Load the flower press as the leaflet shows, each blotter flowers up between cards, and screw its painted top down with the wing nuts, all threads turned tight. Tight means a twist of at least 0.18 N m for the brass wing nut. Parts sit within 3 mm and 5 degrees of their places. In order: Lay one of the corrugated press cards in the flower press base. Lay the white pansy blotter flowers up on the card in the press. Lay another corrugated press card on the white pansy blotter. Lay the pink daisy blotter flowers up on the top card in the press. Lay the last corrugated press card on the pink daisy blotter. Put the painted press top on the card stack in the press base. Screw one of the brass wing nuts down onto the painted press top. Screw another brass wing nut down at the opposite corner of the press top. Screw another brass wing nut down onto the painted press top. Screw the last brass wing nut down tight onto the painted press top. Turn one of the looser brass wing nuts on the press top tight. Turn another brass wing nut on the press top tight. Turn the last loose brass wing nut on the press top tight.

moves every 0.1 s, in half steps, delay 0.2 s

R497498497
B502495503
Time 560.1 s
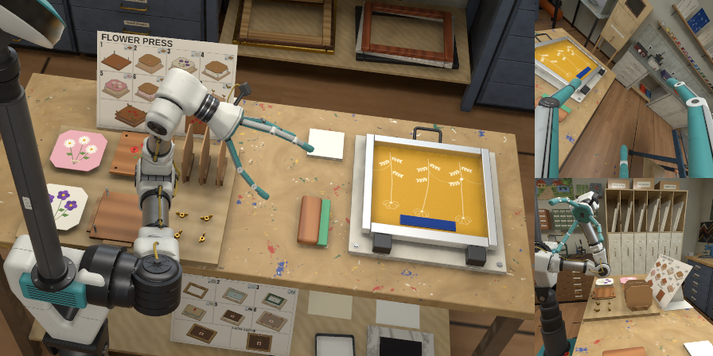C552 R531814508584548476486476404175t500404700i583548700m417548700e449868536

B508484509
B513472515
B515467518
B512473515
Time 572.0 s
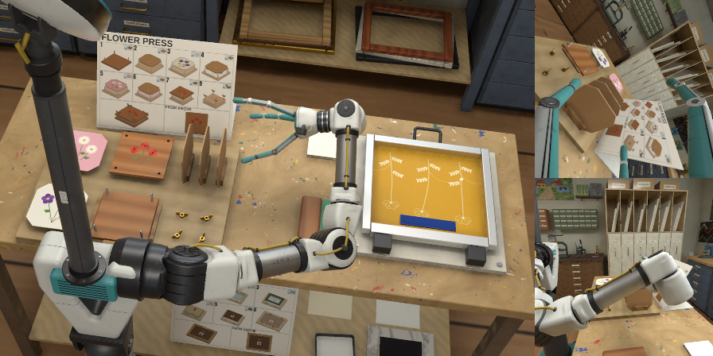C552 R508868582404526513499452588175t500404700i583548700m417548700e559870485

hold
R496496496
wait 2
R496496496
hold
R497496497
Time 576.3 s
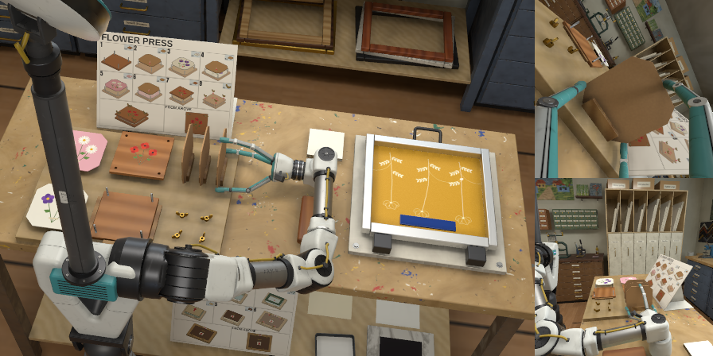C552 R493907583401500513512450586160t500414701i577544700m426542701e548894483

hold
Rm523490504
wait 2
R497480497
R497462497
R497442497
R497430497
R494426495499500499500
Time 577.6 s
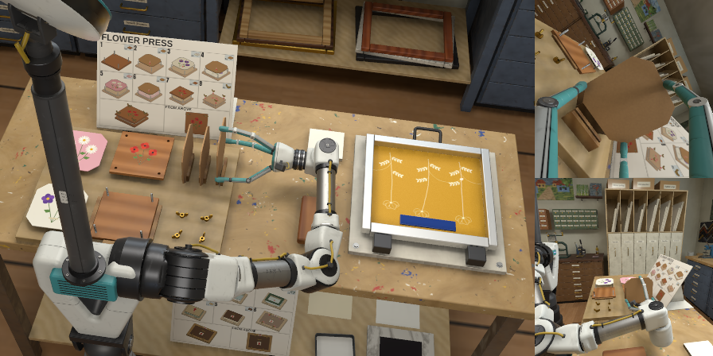C552 R492893583401501513511450586160t500415701i577544700m426543701e552889482

R457406464495500458500
R447406458495502455500
R438412455494502452500
R426424453494500452500
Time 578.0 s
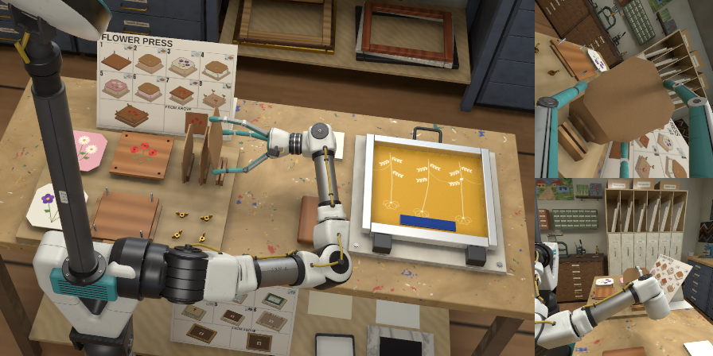C552 R487879578403521513501451587160t500415701i577544700m427543701e560875478

R417436452494500452500
R408454450493500454500i475486505
R401470449494500452500
R397488451494500452500
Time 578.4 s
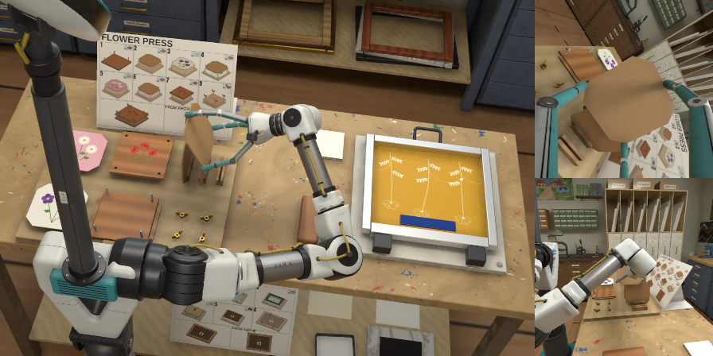C552 R476868571413547512488456589160t500415701i577544700m427543701e562866480

R395504452494500452500e477470568
R397518456493500454500
R400526456494500452500
R401536458494500452500
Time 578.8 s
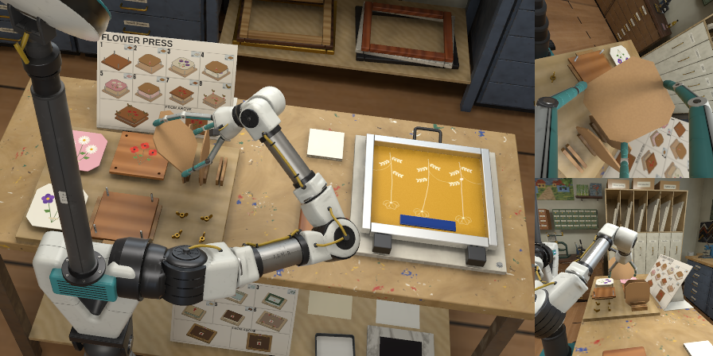C552 R462868564426567510478463590160t500416701i577544700m427543701e559862488

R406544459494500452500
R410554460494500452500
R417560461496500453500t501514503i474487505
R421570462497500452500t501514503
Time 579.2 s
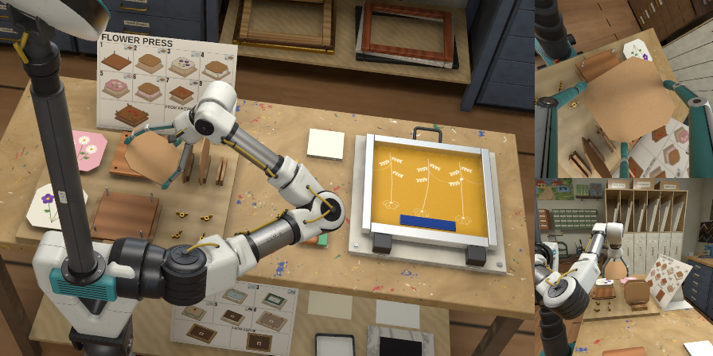C552 R448875557447585507470474592160t500416701i577544700m427543701e550858505

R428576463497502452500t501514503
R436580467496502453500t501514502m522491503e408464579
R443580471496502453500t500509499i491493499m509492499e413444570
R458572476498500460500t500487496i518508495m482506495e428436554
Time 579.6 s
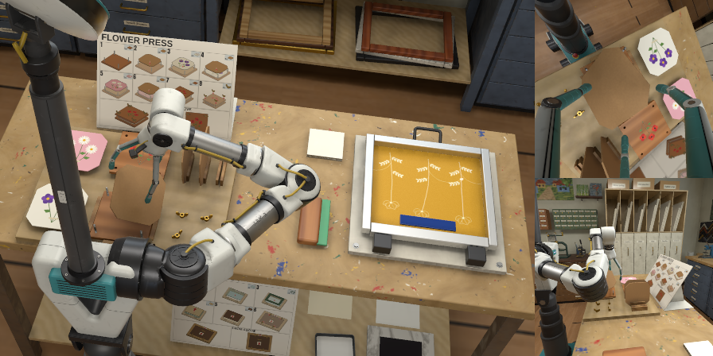C552 R436887550472596505464485592124t500427703i557535704m444536704e535855522

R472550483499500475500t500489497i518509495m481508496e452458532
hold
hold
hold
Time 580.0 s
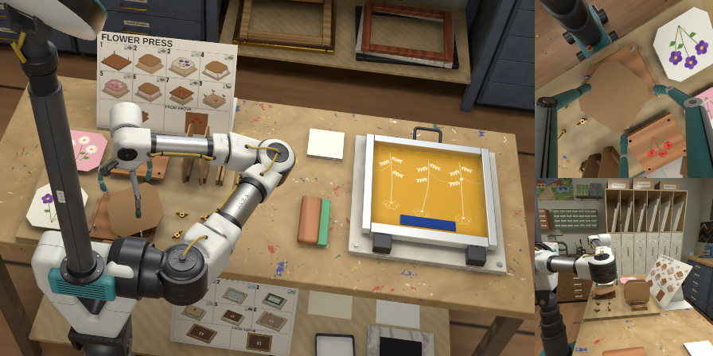C552 R430900546495600503462496593140t500421700i565537701m435538701e522846532

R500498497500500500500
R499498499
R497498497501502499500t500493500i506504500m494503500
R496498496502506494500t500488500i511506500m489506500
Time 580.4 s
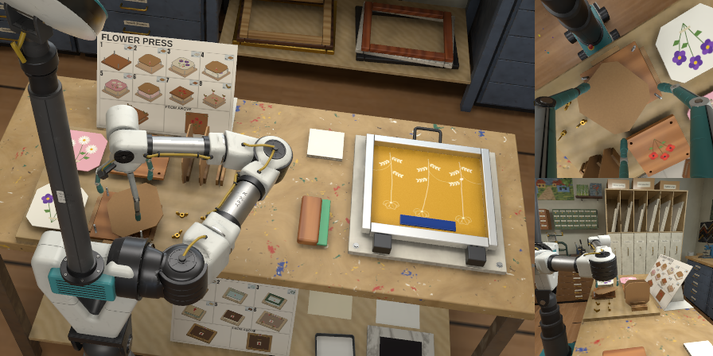C552 R430901546497600502463496593145t500421700i568539700m432540700e521845533

R492500491505510488500t500487500i512507500m489506500e479478511
R491502489509514481500e466454518
R488502487511520478500e456432520
R489504485513524474500e444418520
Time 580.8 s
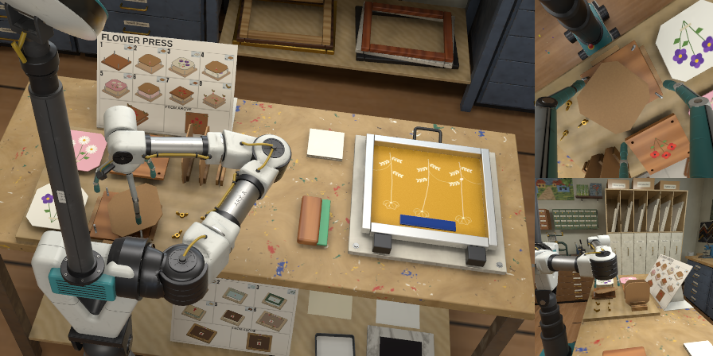C552 R430901546499600503465496594171t500408700i580546700m420546700e520844534

R491506486513524474500e442422518
R492506488511522475500e441432515
R494510492510516482500e455448508
R498518493506510490500e475460501
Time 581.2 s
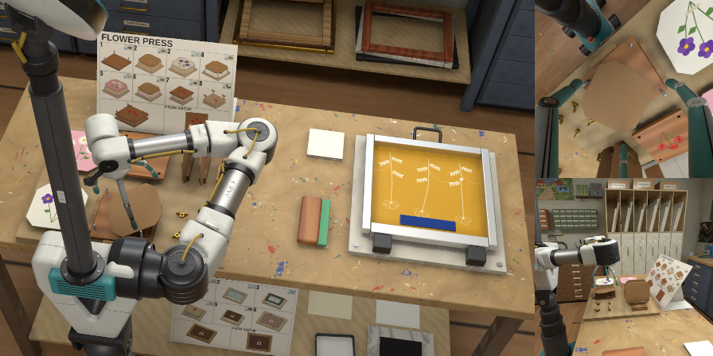C552 R430902544514599509476494597175t500406700i582547700m419547700e511832537

R503524497502506494500e490480499
R504528498
R503524500
R503516500
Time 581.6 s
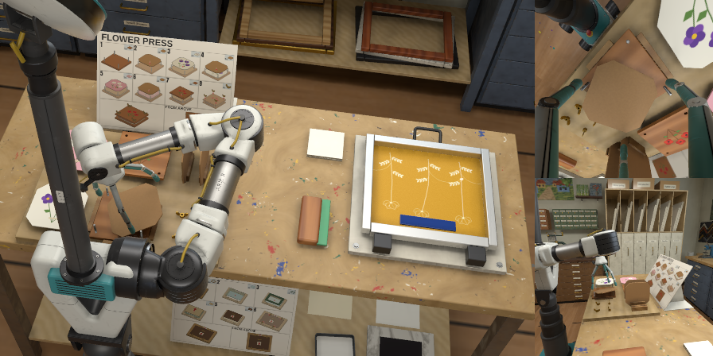C552 R430905543523597512483492598175t500406700i582547700m419547700e504824538

hold
hold
hold
hold
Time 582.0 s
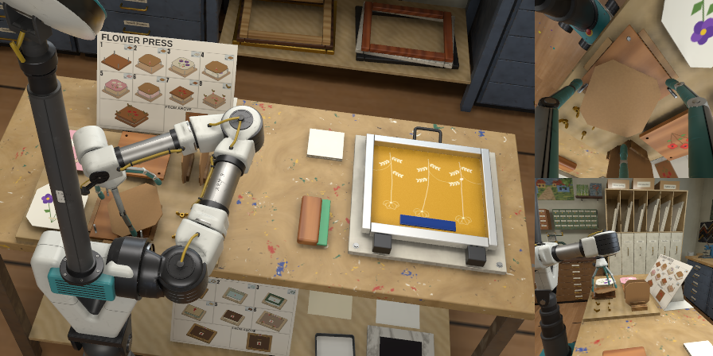C552 R431908544523597512483492598175t500406700i582547700m419547700e504825539

hold
hold
R497500500
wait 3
R497498497501506499500t500502500i498499500m501499500
R496498496503512500500t500502501i496498502m503498501
R494500495504520498500t500508502i489493503m511494503
